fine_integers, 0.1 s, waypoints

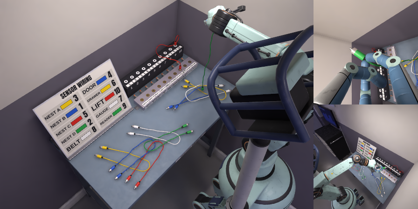R 415 -208 537, 52 -69 -50, -30 40 -86, 15, tips 0 28 103, 7 5 144, -10 5 143. Base. Camera -89 673 1240, 41 -43 -80, -72 -70 0
41524,-20790,53709,-7833,23540,-13572,1549,0,2824,10255,665,452,14379,-974,501,14338,0,0,0

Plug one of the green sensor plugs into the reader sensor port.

40810,-17736,60687,-7725,23643,-13542,0,0,2827,10244,-334,277,13873,-11,482,13948,-35,21,-1
